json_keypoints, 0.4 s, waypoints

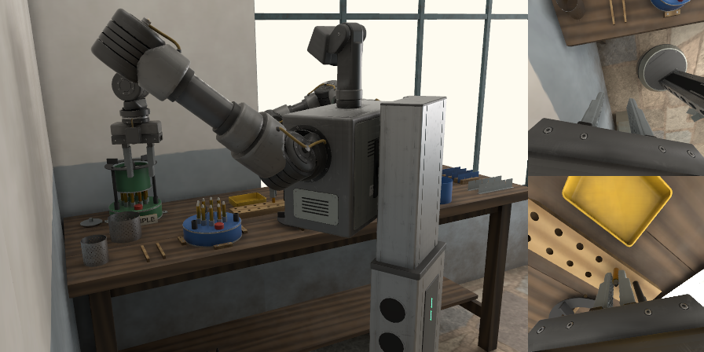R 547 -366 59, 0 0 -100, 33 -95 0, 11. L 431 350 320, 0 0 -100, -80 -61 0, 41. Base. Camera -462 1057 582, 58 -78 -25, -81 -59 -3
{"right": {"points": [547.0, -365.8, 179.4, 542.1, -351.4, 59.4, 552.2, -380.6, 59.4]}, "left": {"points": [431.1, 349.7, 440.1, 407.1, 331.7, 320.1, 455.3, 368.4, 320.2]}, "base": [0.0, 0.0, 0.000]}

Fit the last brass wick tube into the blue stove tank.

{"right": {"points": [546.4, -365.7, 194.9, 543.5, -356.5, 74.9, 550.0, -375.4, 74.9]}, "base": [-0.1, 0.0, -0.001]}
